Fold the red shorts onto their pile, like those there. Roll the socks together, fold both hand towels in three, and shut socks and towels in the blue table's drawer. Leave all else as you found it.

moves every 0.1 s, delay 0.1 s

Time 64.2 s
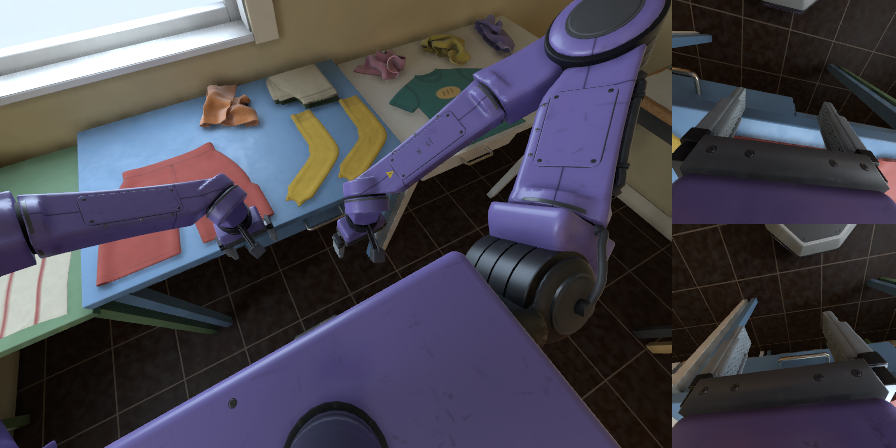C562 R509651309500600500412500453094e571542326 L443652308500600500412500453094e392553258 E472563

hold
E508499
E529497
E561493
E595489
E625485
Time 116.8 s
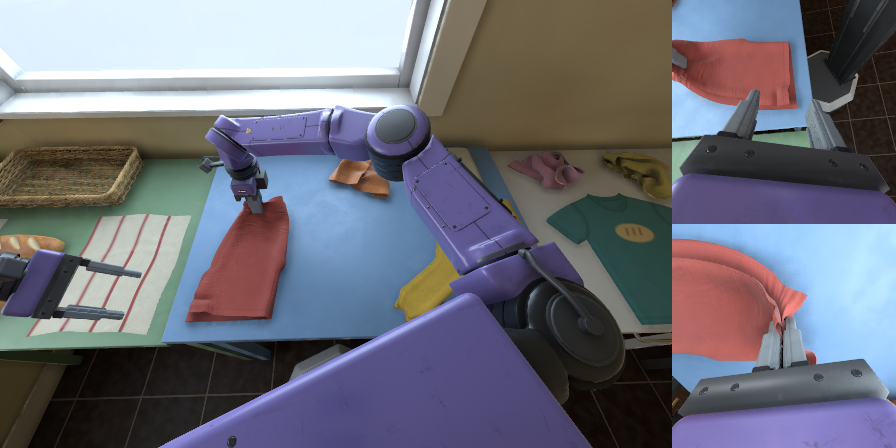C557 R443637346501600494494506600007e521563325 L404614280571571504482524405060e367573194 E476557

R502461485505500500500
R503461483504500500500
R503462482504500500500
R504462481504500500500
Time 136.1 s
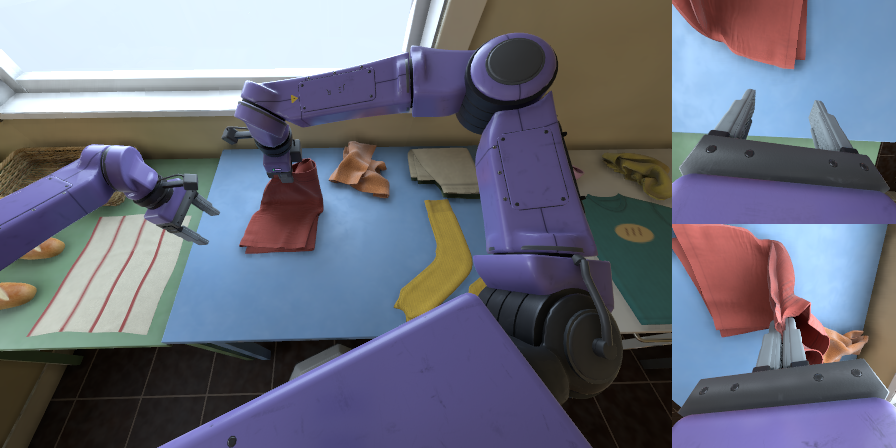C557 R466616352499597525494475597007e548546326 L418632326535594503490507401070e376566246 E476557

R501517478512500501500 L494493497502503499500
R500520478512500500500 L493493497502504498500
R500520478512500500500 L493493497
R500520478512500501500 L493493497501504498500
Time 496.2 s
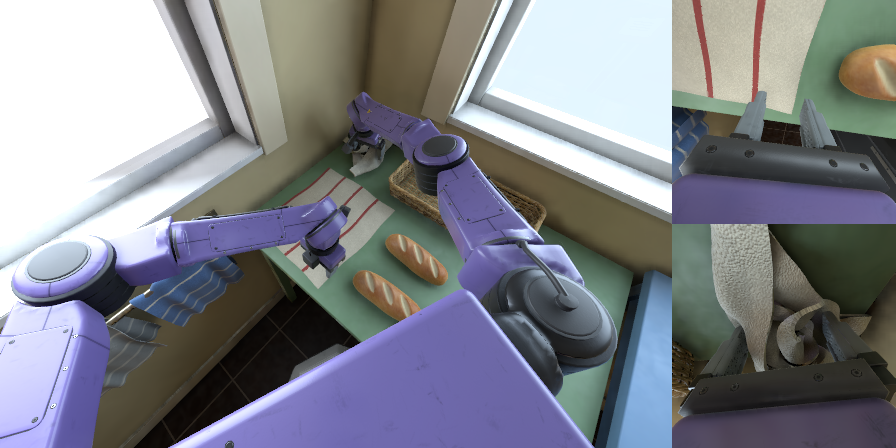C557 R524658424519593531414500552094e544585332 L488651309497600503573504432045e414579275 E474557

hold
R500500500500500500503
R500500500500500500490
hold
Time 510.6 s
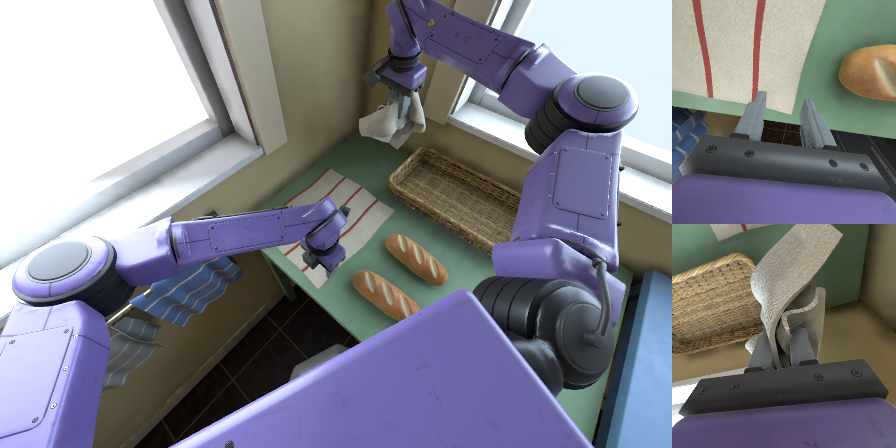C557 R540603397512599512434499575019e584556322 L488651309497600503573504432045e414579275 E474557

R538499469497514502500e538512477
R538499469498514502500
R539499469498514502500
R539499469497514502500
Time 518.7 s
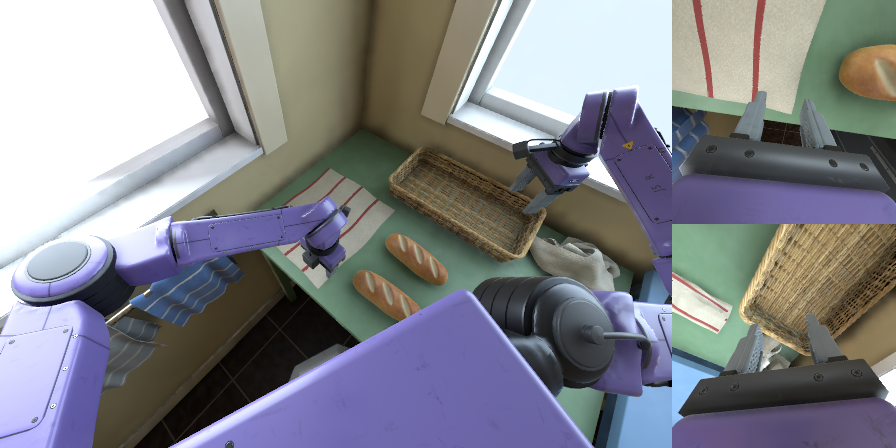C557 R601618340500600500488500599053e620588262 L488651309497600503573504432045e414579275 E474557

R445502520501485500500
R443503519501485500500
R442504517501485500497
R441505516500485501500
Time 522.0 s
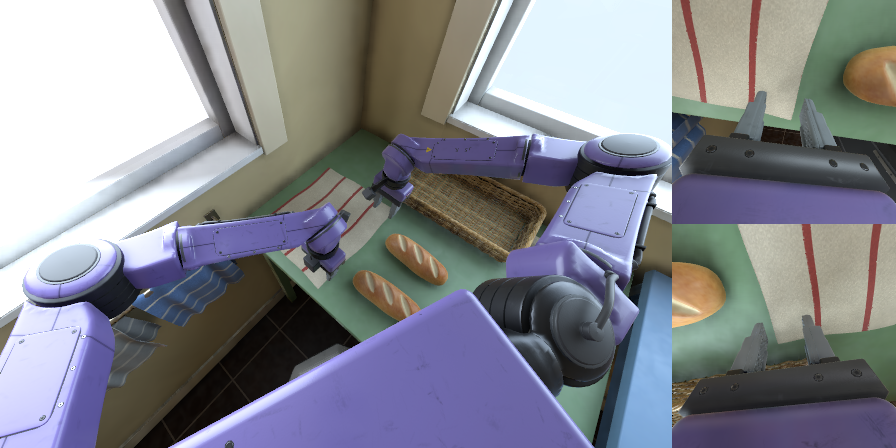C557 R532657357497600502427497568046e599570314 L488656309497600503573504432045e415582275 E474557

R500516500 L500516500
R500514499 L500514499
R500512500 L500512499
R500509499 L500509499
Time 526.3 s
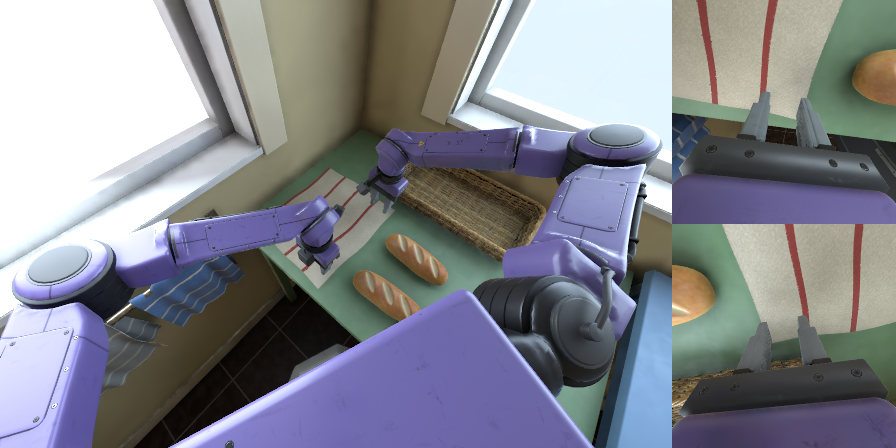C557 R529652360498600501427498568040e596567316 L485652312499600501573502432040e412579274 E474557

R502484498 L502484498499500499500
R501491498499500499500 L501490499
R501495499
L500498500
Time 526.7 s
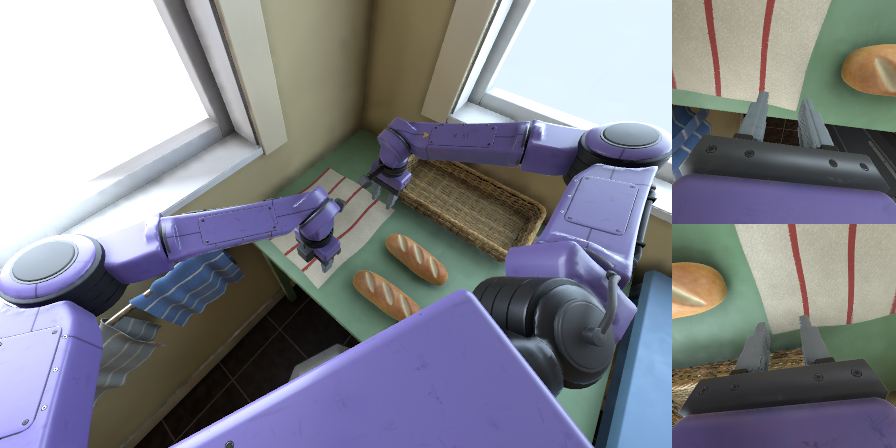C557 R530647359500600500427499568040e596566315 L486647311500600500573500432040e412577274 E474557

hold
R500500500
hold
R500497500 L499497499
R499492499 L497492498
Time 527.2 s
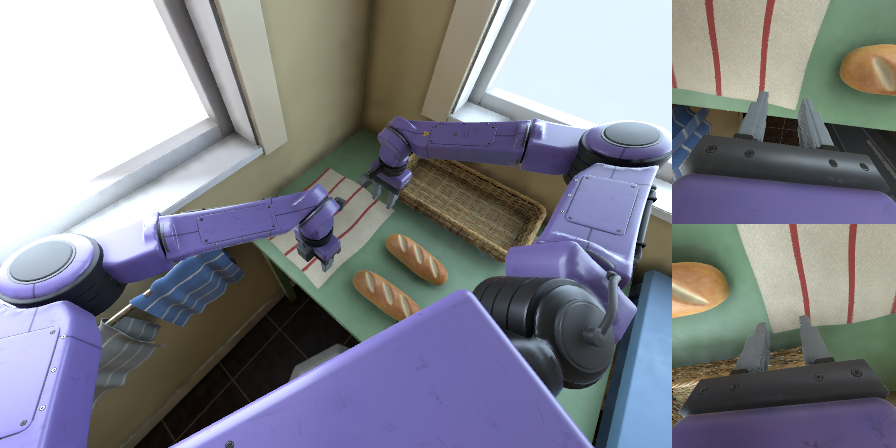C557 R530647359500600500427500568040e596566315 L486647311500600500573500432040e412577274 E474557

R499484498500500500505 L494484496500500500505
R499475496 L491475494
R499467495500500500507e503496496 L488467492500500500503e485485494
R498461494e507495493 L486461492
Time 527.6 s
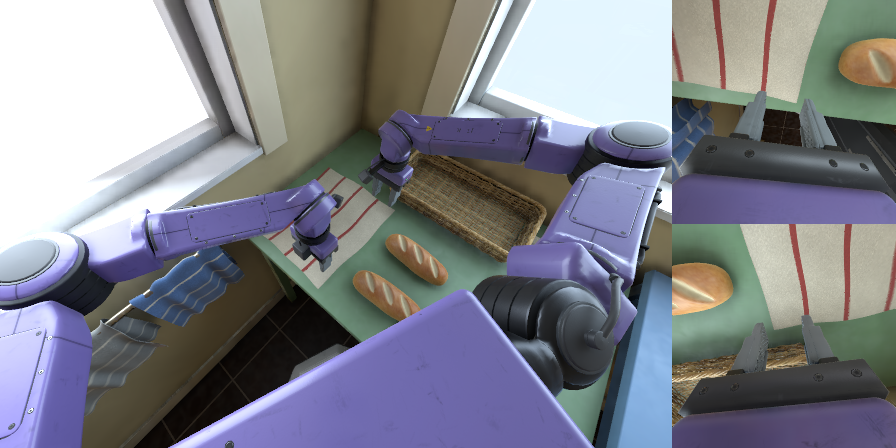C557 R530640358500600500427500568049e598565314 L483640310500600500573500432048e409574273 E474557

R498457493500500500503 L485457491500500500504
R498456493 L485456490
R499455494500500500504 L485455490500500500504
R498455493 L485455490
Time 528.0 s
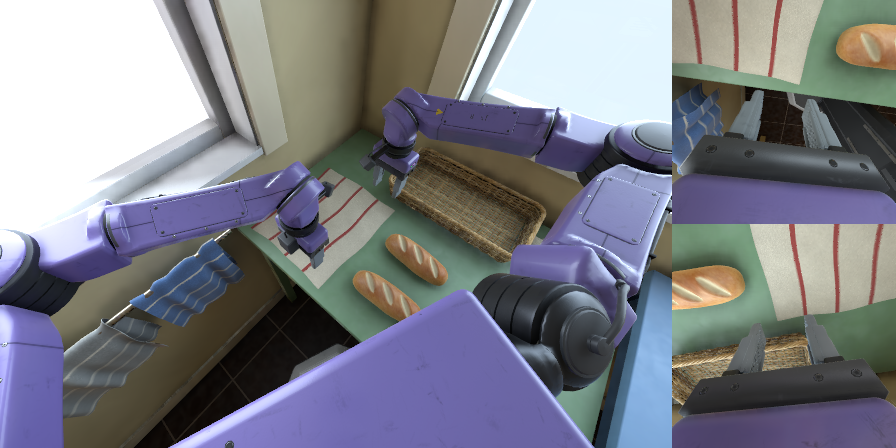C557 R529627356500600500427500568056e600563311 L479627307500600500573500432056e403567270 E474557

R498456494500500500503 L484457490500500500503
R498459494 L485459490
R499465495 L487465492
R499472495 L490472494
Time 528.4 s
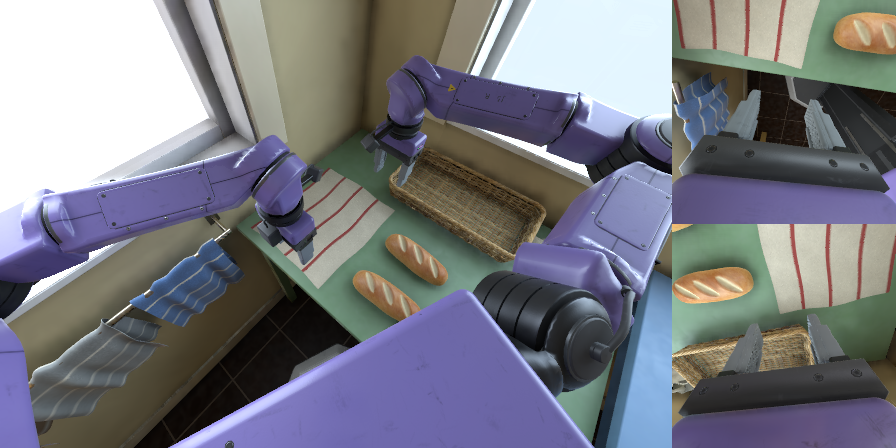C557 R529613354499600501427499568059e600560310 L474613304500600501573500432059e399560266 E474557

R500481497 L493480496
R500489499
hold
hold
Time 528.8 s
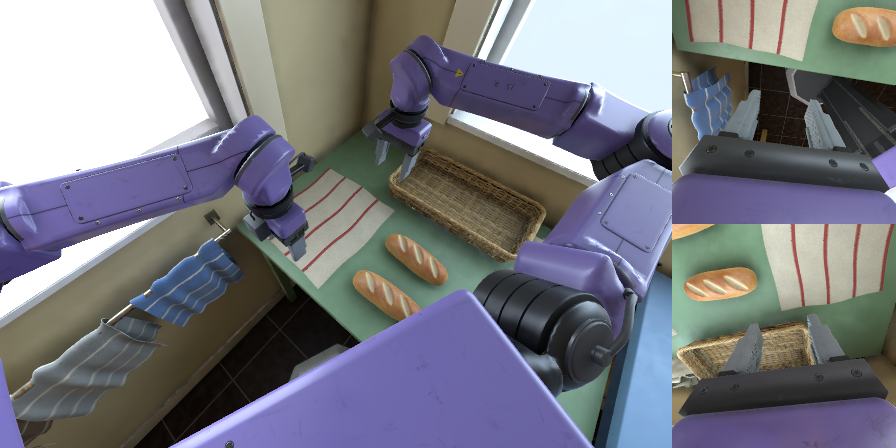C557 R529608354500600500427499568059e600559310 L472608303500600501573500432059e397557264 E474557

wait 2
E493497
E471487
E439474
E404459
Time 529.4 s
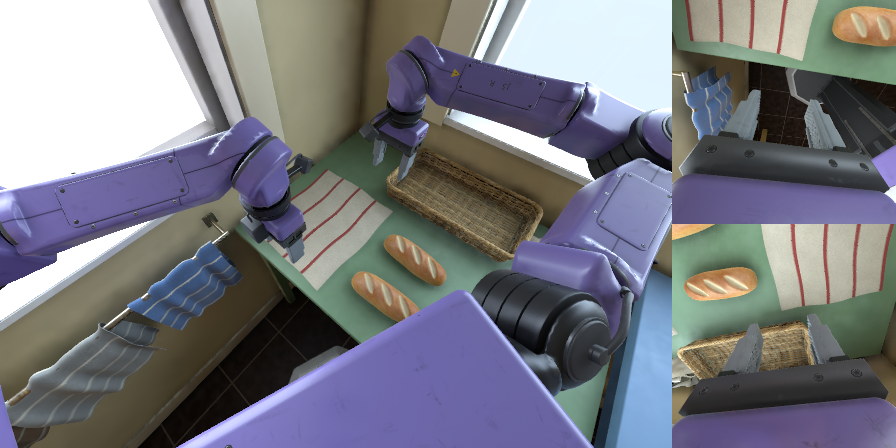C556 R522609355500600500423500564059e596559315 L468609301500600500577500436059e396557259 E471556

E375446
R500500499 E357438
E353437
E363441
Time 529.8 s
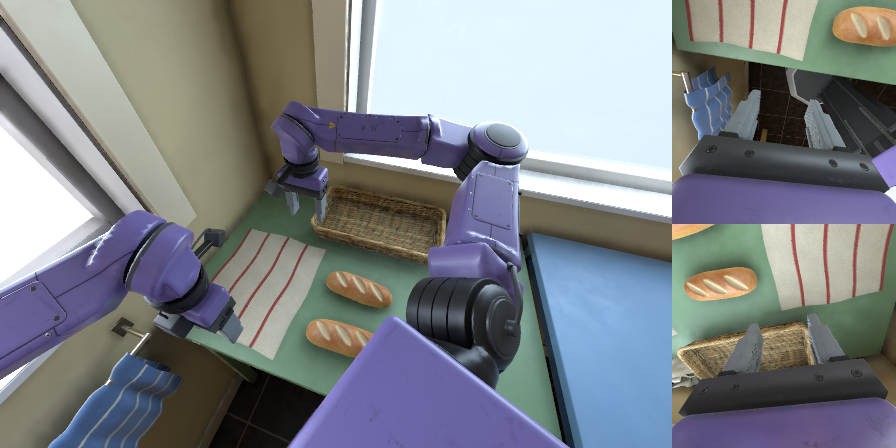C544 R459614350500600500402500520059e543564350 L437614277500600500598500480059e394562205 E443544

E387452
E421466
hold
hold
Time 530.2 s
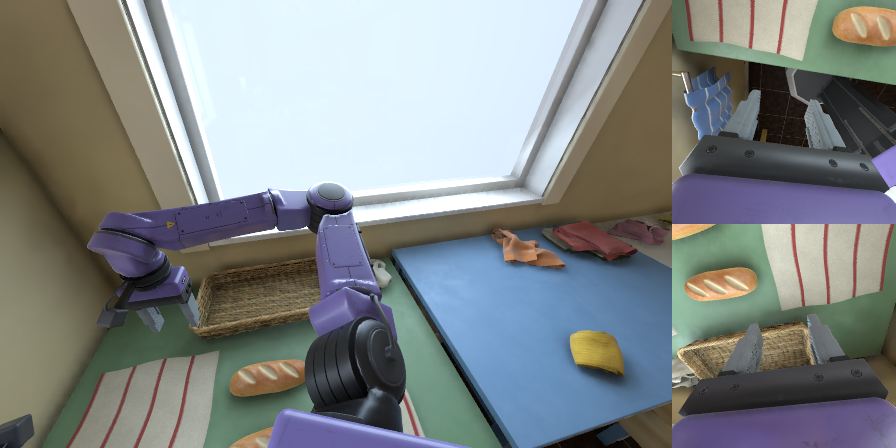C533 R411618322500600500403500477059e487569357 L421618246500600500597500523059e412567163 E418533

hold
hold
hold
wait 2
E508503
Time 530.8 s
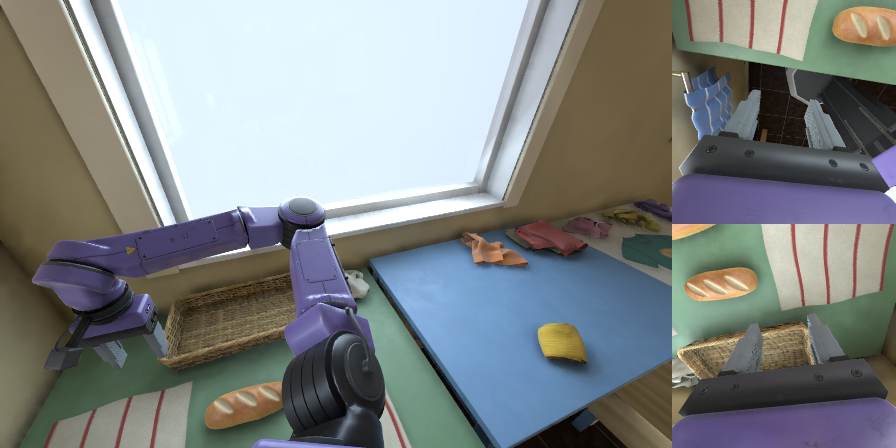C531 R404619315500600500404500470059e478569356 L420619241500600500596500530059e416567157 E414531

E529512
E561526
E596541
E625554
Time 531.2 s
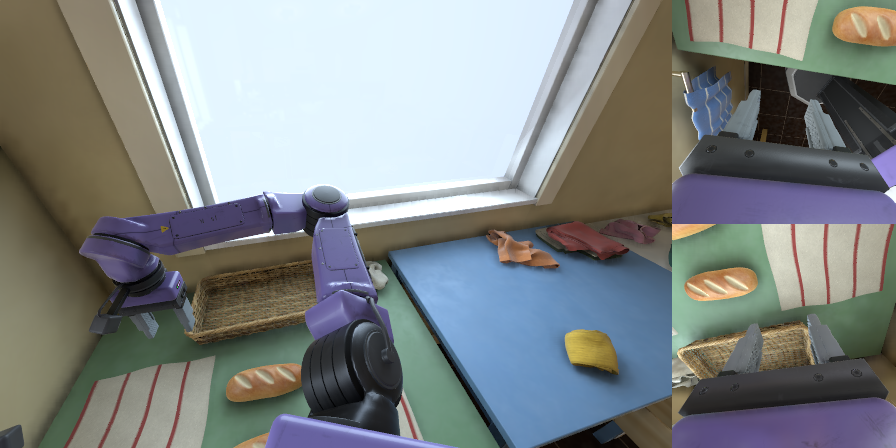C536 R423617331500600500401500489059e503567357 L425617255500600500599500511059e405565174 E425536

E643562
E647563
E637559
E613549
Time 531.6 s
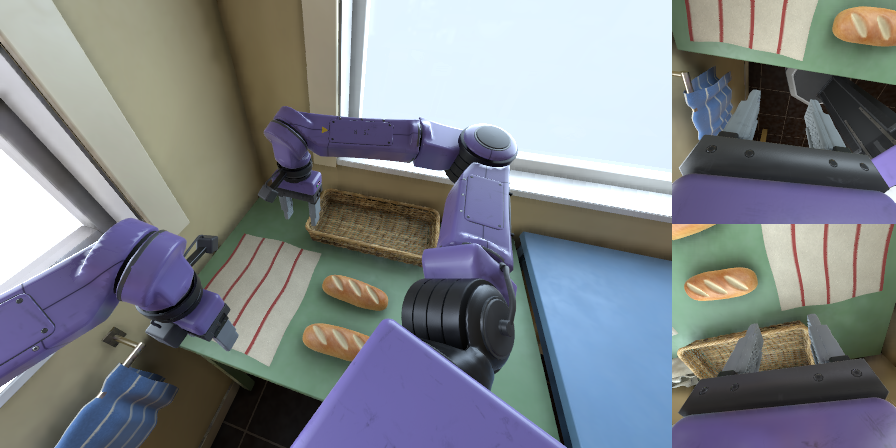C549 R484612355500600500408500539059e567562339 L449612289500600500592500461059e391560227 E454549

E579534
hold
hold
hold
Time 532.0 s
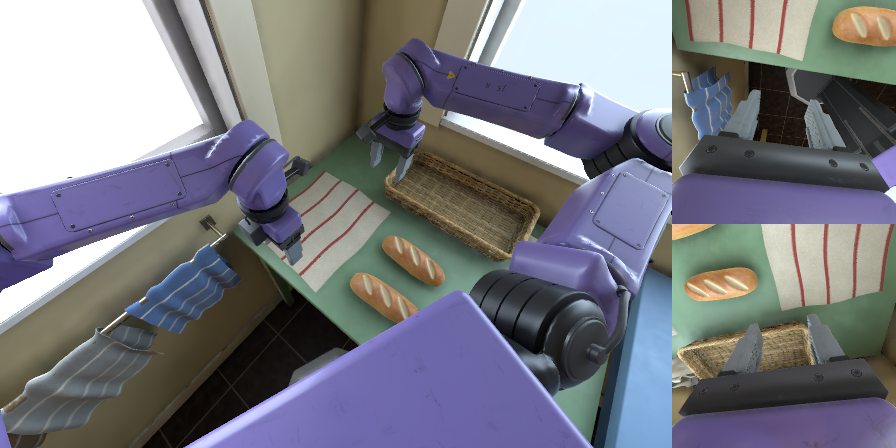C557 R528608354500600500426500568059e600559311 L472608303500600500574500432059e397557264 E474557

hold
hold
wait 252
R496502501500500500503
R492506503500500500505
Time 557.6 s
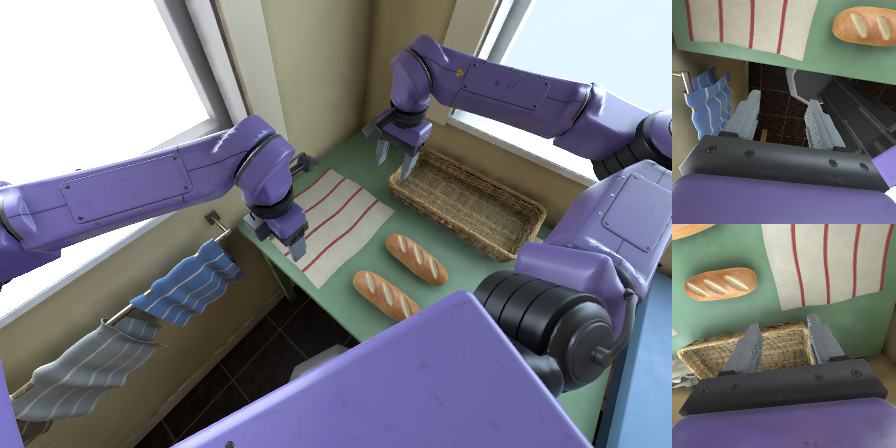C557 R528608354500600500427500568062e600559310 L472608303500600500573500432059e397557264 E474557

R486510504
R481515506
R478519506
R476521507500500500505
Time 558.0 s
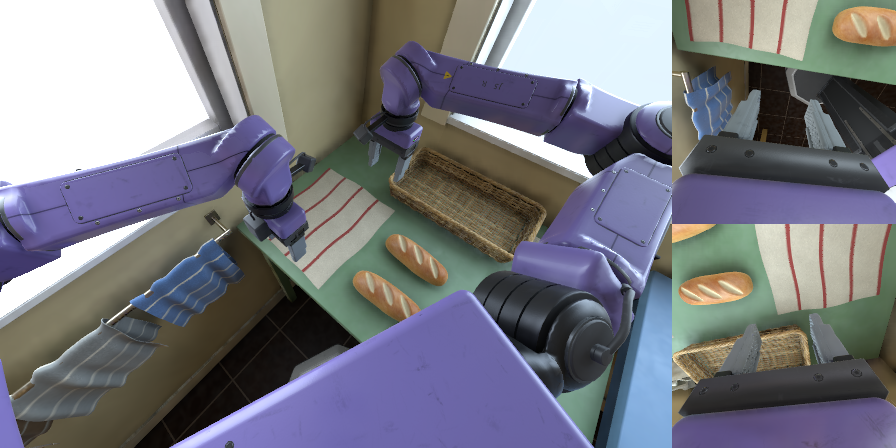C557 R523612355500600500427500568064e596557313 L472608303500600500573500432059e397557264 E474557

R476523507
R476524507500500500503
R477525507
R478525507500500500503
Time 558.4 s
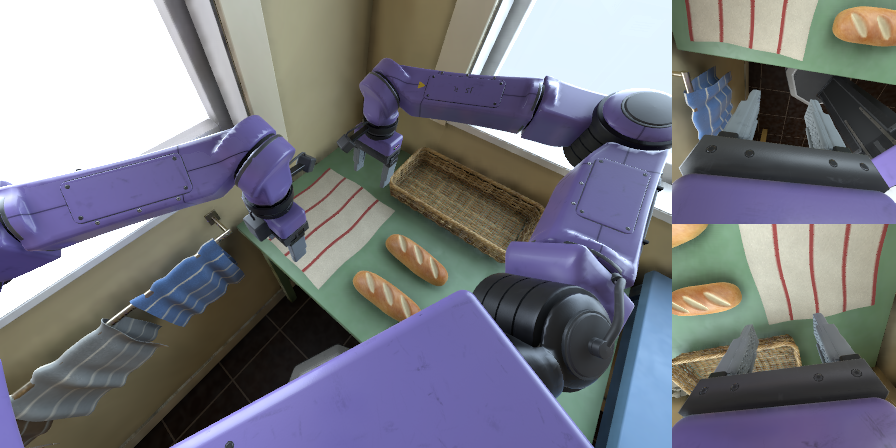C557 R516620358500600500427500568072e589556318 L472608303500600501573500432059e397557264 E474557

R480525507
R481526506500500500503
R482526505
R483527505
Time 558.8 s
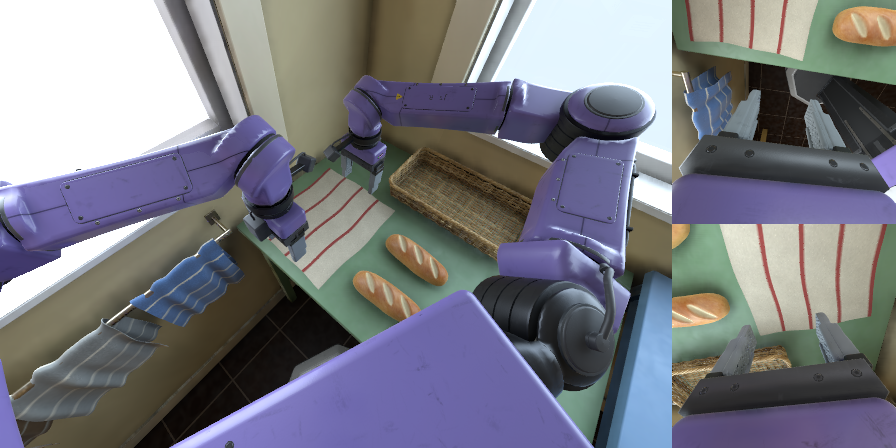C557 R510628360501600499427501568078e583557323 L472608303500600501573500432059e397557264 E474557

R485527505501500501500
R487528505501500501505
R489528504
R490528504500500500503
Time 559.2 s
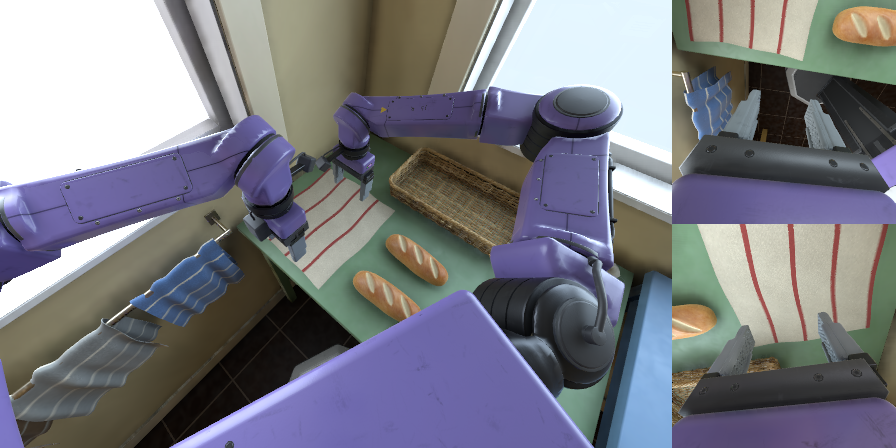C557 R505637361500600500427500568083e578560326 L472608303500600500573500432059e397557264 E474557

R492528504
R493529503
R495529503
R496530503e492516505
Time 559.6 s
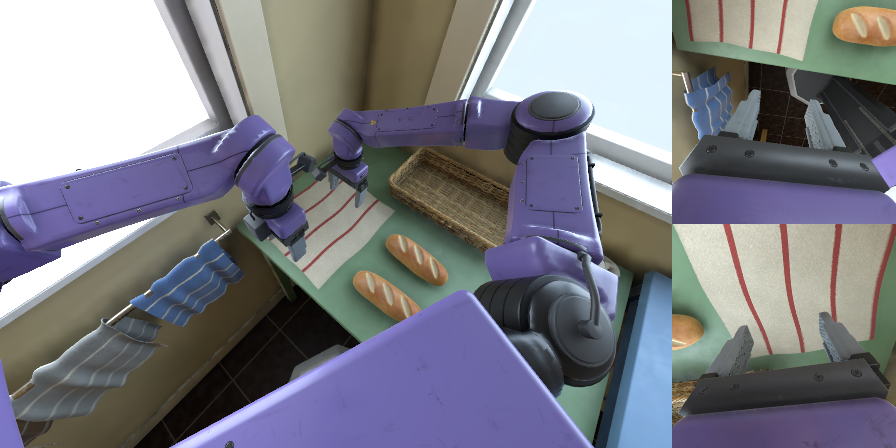C557 R503646362501600500427501568086e574564328 L472608303500600500573500432059e398557264 E474557

R497530503
R497531502
R498530502
R499528500
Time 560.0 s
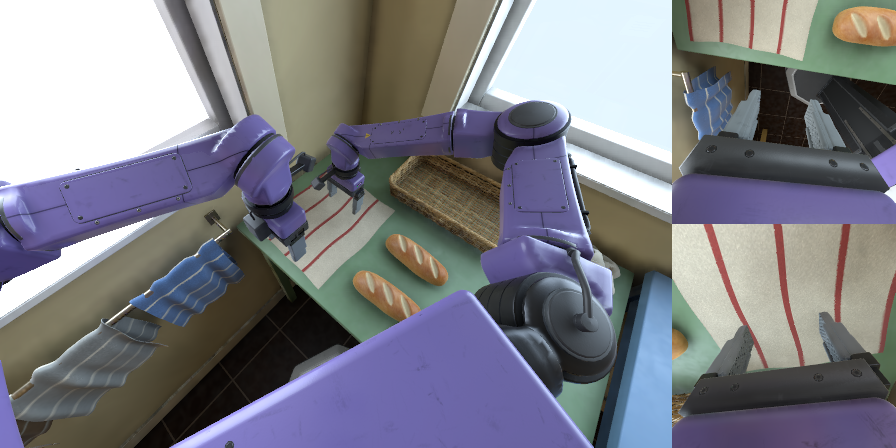C557 R502656363500600500427501568086e571568330 L472608303500600500573500432059e397557264 E474557

R499522500
R500517500
R500510500
hold
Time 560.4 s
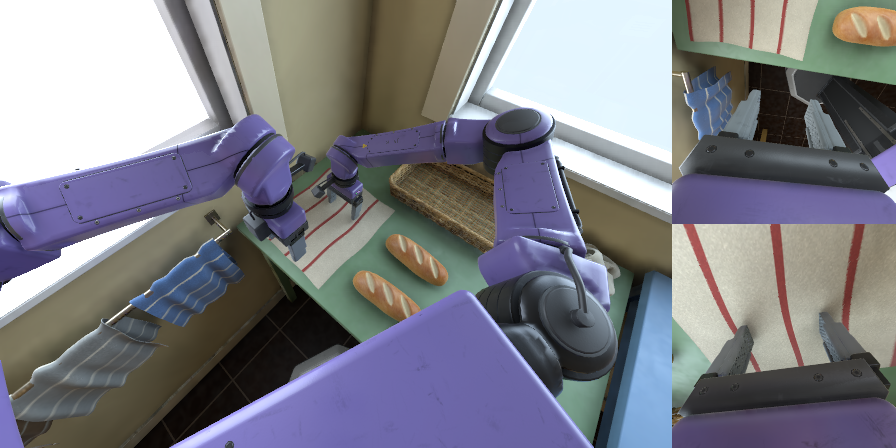C557 R502662363500600500427500568086e569571330 L472608303500600500573500432059e397557264 E474557

hold
hold
hold
R500501500500500500495
hold
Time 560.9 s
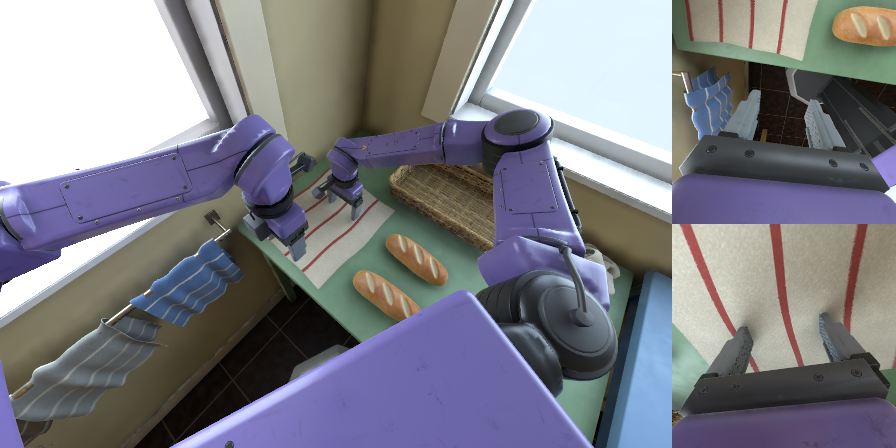C557 R501663363500600500427500568086e570571330 L472608303500600500573500432059e397557264 E474557

hold
hold
R500501500500500500494
hold
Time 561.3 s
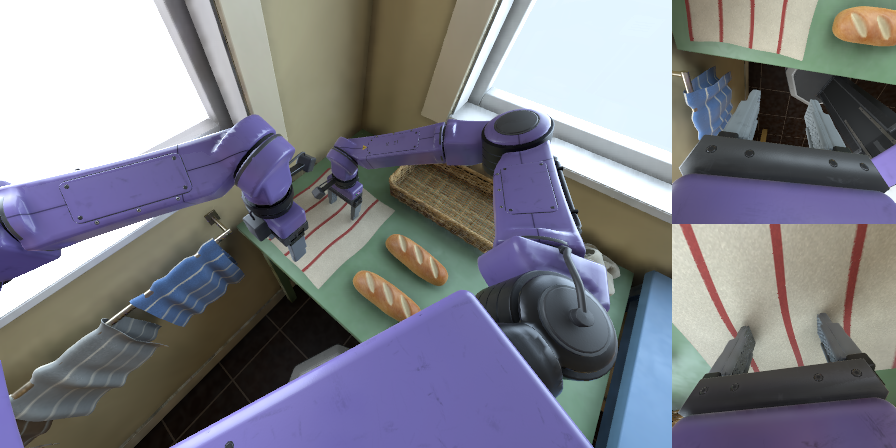C557 R501663363500600500427500568075e570571330 L472608303500600500573500432059e397557264 E474557

R500501500500500500495
hold
R500501500500500500495
hold
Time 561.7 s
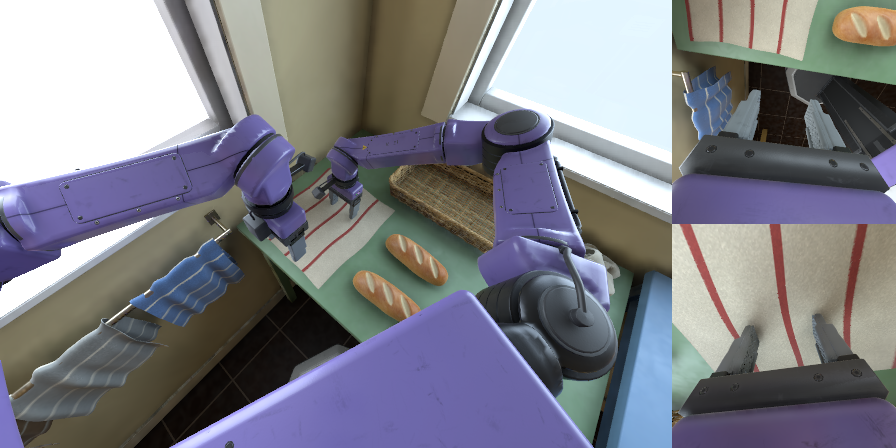C557 R502663363500600500427500568064e570571330 L472608303500600500573500432059e397557264 E474557

R500501500500500500494
hold
hold
hold
R500501500500500500495
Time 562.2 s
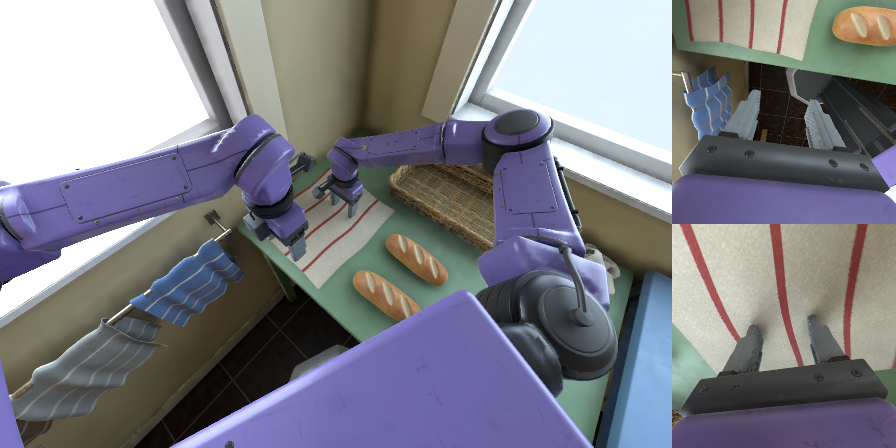C557 R501663363500600500427500568058e570571330 L472608303500600501573500432059e397557264 E474557

hold
R500501500500500500495
hold
R500501500500500500495
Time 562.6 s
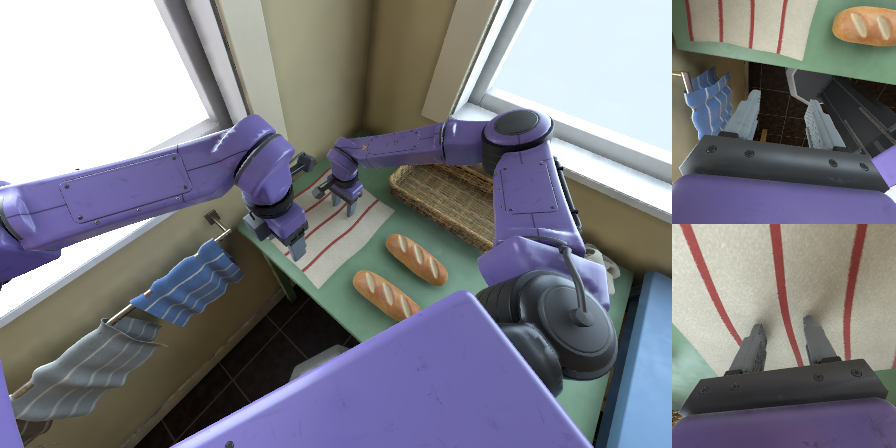C557 R501663363500600500427500568048e570571330 L472608303500600501573500432059e397557264 E474557

hold
R500501500500500500494
hold
R500501500500500500495
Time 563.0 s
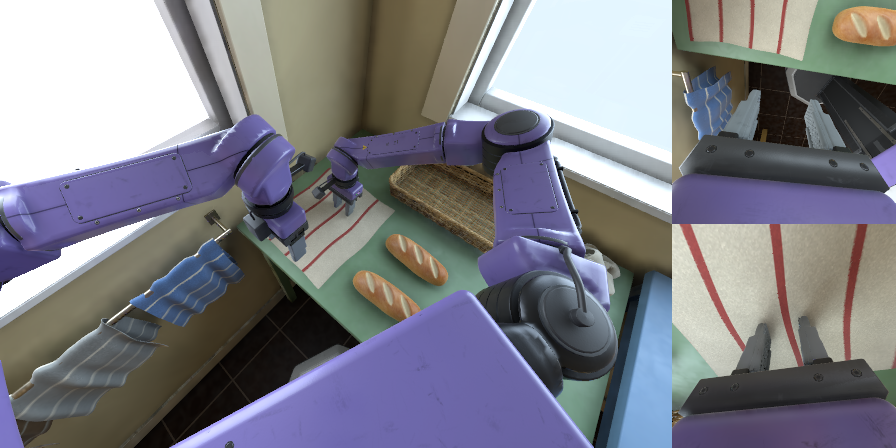C557 R501663363500600500427500568037e570571330 L472608303500600501573500432059e397557264 E474557

hold
R500501500500500500494
hold
R500501500500500500495
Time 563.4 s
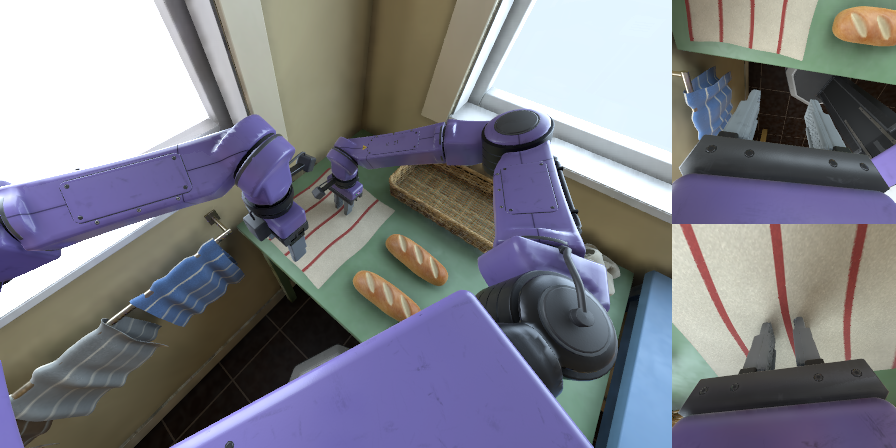C557 R501663363500600500427500568026e570571330 L472608303500600500573500432059e397557264 E474557

hold
R500501500500500500495
hold
R500501500500500500494
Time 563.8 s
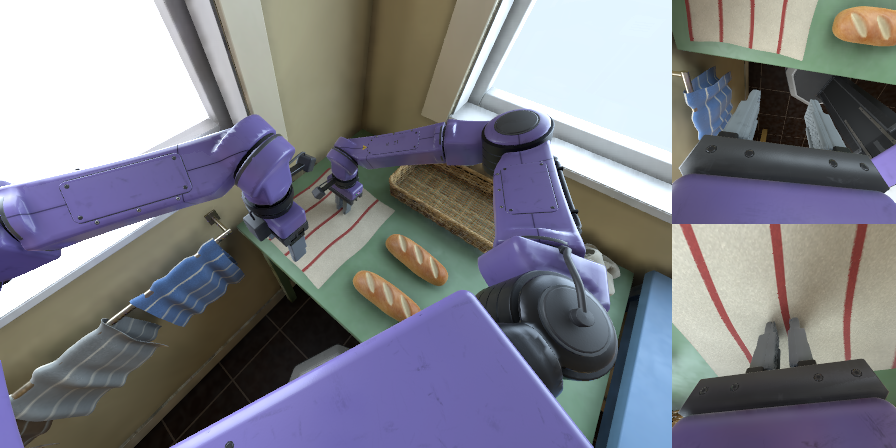C557 R501663363500600500427500568016e570571330 L472608303500600501573500432059e397557264 E474557

hold
hold
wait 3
R500501500500500500503
hold
